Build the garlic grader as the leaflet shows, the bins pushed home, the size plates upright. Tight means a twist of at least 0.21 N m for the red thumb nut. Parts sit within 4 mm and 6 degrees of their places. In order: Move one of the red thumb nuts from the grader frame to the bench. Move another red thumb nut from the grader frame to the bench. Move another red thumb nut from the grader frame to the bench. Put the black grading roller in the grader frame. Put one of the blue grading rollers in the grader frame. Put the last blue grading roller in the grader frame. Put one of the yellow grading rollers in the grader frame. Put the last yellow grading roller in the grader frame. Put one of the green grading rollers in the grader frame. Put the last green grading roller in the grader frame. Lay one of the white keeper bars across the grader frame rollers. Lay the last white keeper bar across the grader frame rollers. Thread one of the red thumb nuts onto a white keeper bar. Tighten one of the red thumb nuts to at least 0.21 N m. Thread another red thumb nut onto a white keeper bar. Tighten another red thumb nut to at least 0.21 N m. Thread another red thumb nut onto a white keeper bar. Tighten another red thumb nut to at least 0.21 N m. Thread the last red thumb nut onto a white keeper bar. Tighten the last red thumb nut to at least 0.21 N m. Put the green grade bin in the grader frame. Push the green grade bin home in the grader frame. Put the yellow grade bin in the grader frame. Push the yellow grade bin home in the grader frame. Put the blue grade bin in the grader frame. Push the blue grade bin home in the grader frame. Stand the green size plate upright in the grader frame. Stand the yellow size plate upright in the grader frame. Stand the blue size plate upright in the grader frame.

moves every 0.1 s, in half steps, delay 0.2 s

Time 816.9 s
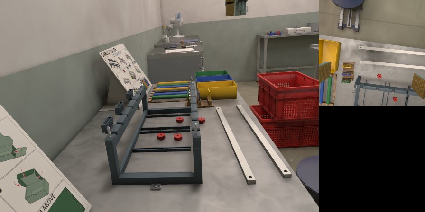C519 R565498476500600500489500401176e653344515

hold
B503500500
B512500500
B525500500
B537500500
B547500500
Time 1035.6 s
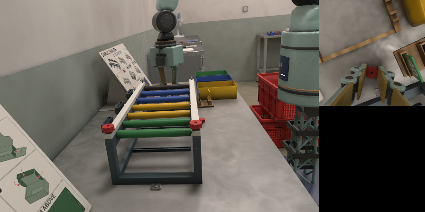C519 R506582516500600500581500441026e546387526

R494428495500478500500
R485426489500456500500
R479430483502442499500
R475440481502436499500
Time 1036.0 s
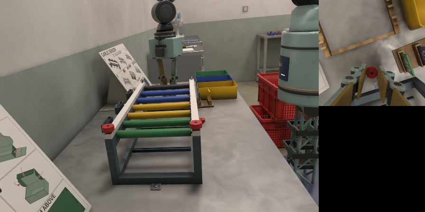C519 R505571515499600500587501450026e551380527

R474448479501432497500
R475450481499432498500
R475454481500432500500
R474456479498432501500
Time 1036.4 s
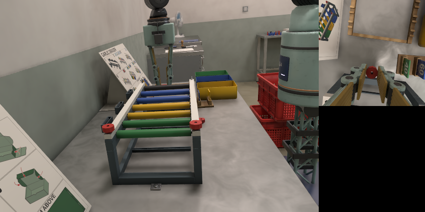C519 R500558511500600500600500496026e557372527

R474456479498432501500
R475458481500432500500
R475460481500434500500
R475460481500432500500
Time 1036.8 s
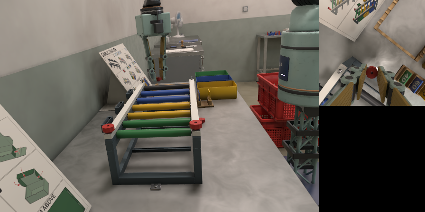C519 R494548507500600500589500545026e561369526

R475464481500432500500
R475468481498432501500
R473474482498432501500
R476480483498434501500
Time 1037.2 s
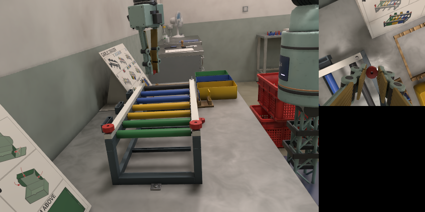C519 R489540503500600501556499583026e563367525

R477496482500440500500
R481510484500450500500
R486524490498466501500
R495530496498482501500
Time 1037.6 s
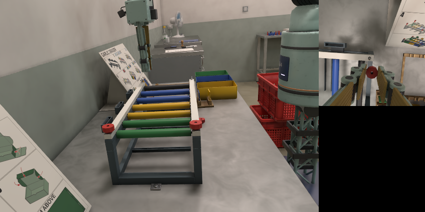C519 R484537499500600500513500599026e562367524

R497524499
R499510498
hold
hold
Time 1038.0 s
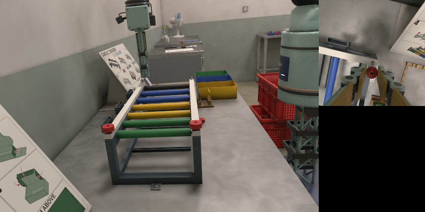C519 R482542498500600500500500600026e559371522

hold
hold
R496500501
R491500501
R488502501
